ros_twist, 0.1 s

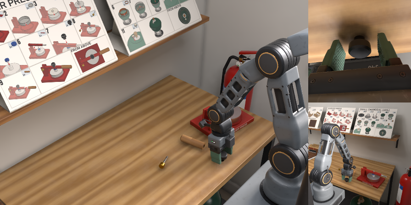R 326 -28 24, -15 1 -99, 0 -100 -1, 62. Base. Camera -263 987 1068, 55 -60 -57, -74 -68 0

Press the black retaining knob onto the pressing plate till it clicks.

twist: {linear: {x: 0.000, y: 0.000, z: 0.000}, angular: {x: 0.00, y: 0.00, z: 0.00}}
gripper: {position: 0.022}
cmd_vel: {linear: {x: 0.000, y: 0.000}, angular: {z: 0.00}}
